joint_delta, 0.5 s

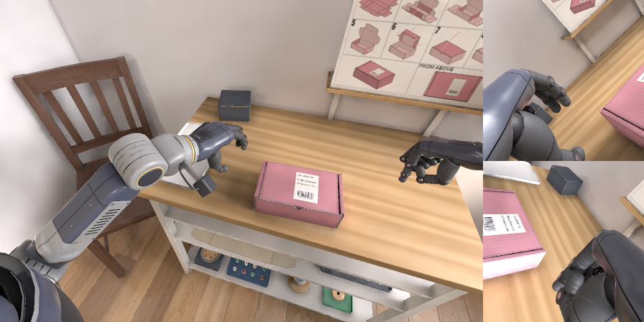R joints 66 70 -62 84 99 -79 -27, 514 -272 935, -2 27 -96, 72 67 17, 0, tips 21 44 80, 17 48 125, 6 43 75, -10 41 66, -22 39 60. L joints 61 50 -71 124 41 -62 19, 493 119 944, 42 -22 -88, -78 41 -47, 52, tips 15 -13 124, 24 -80 125, 6 -80 125, -10 -40 66, -21 -39 59. Torso joints 475. Base. Head 12 46. Camera 112 16 1337, 68 14 -72, 21 -98 0

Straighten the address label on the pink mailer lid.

done
